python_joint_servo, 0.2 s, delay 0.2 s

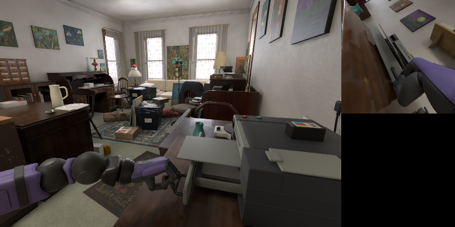R joints 30 28 68 29 -22 -23, 549 -476 36, 14 -62 -77, 64 -53 55, 0, tips 22 45 80, 19 44 117, 6 36 87, -9 32 78, -20 32 71. Torso joints 268. Base. Camera 174 -595 370, 91 31 -28, 32 -95 -1
arm.servo_j([0.527, 0.485, 1.192, 0.514, -0.382, -0.399])
arm.gripper.move(0.000)
arm.move_thumb(0.022, 0.045, 0.080)
arm.move_index(0.019, 0.044, 0.117)
arm.move_middle(0.006, 0.036, 0.087)
arm.move_ring(-0.009, 0.032, 0.078)
arm.move_little(-0.020, 0.032, 0.071)
torso.move(0.268)
base.move(0.000, 0.000, 0.000)

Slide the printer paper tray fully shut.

arm.servo_j([0.661, 0.653, 0.904, 0.360, -0.273, -0.338])
arm.move_thumb(0.021, 0.045, 0.081)
arm.move_index(0.018, 0.050, 0.119)
arm.move_ring(-0.009, 0.031, 0.078)
